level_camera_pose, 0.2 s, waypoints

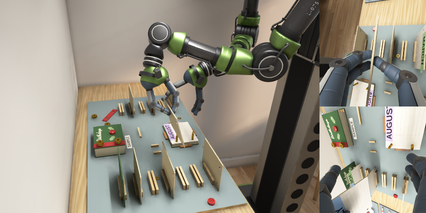R 85 472 887, -45 87 -17, 86 48 17, 120, tips 0 -69 146, 12 68 146, -12 68 147. L 38 416 741, 44 79 -42, -89 35 -28, 0, tips 0 7 144, 12 -7 146, -12 -7 146. Base. Camera 1484, 1 48 88, 100 -1 0
R521618472455587483586548517120t500500500i500500500m500500500 L510604435544579458411535472000t500500500i500500500m500500500 B500500500

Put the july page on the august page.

R522613461442578477577562513119 L505605439560570461420552471001t500484491i500512494m500514494
